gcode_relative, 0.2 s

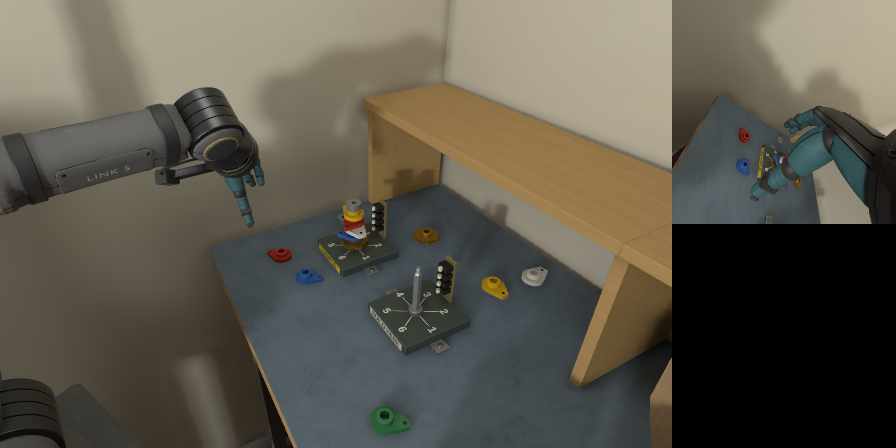R 458 2 232, 18 0 -98, 76 64 13, 81, tips 13 -10 103, 18 89 104, 3 90 105. Base. Camera 68 -485 584, 64 53 -55, 61 -79 -4

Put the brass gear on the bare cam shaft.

M100 (base) 30.0 -26.1 -6.2
